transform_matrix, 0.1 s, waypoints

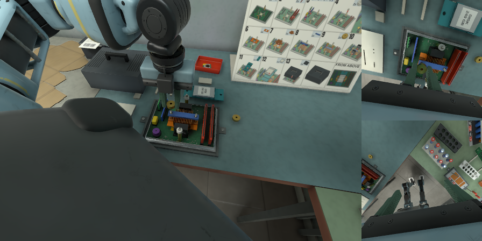R 387 -192 316, 0 0 -100, 0 -100 0, 110. L 385 263 93, 0 0 -100, 57 -82 -1, 24. Base. Head 43 54. Camera 198 50 399, 43 40 -81, 69 -73 0
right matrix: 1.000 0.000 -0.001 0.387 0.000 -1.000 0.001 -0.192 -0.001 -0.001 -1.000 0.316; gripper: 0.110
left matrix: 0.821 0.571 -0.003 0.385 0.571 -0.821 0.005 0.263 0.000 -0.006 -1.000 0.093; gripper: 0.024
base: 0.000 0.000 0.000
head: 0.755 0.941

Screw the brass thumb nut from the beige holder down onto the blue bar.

right matrix: 1.000 0.000 0.000 0.387 0.000 -1.000 0.001 -0.192 0.000 -0.001 -1.000 0.316
left matrix: 0.821 0.571 -0.006 0.382 0.571 -0.821 0.002 0.262 -0.004 -0.006 -1.000 0.086; gripper: 0.020
base: 0.000 0.000 -0.001
head: 0.749 0.935
